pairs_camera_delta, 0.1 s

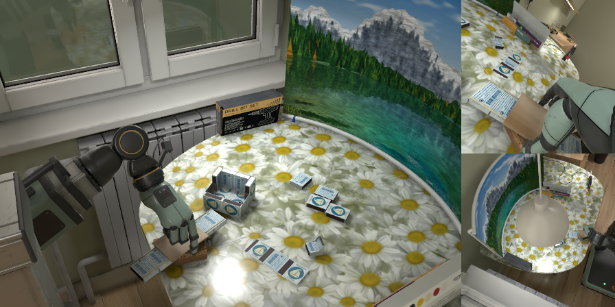R -108 182 913, 2 81 59, 70 41 -59, 46, tips 16 5 125, 15 90 126, 6 43 70, -11 42 61. Camera 1492, -1 -80 -60

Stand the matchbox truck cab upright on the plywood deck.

position x=+0 y=-13 z=-9 grip=+2 thumb thumb_x=+0 thumb_y=-2 thumb_z=-1 index index_x=+0 index_y=+0 index_z=-1 middle middle_x=+0 middle_y=+1 middle_z=+3 ring ring_x=+1 ring_y=-1 ring_z=+5
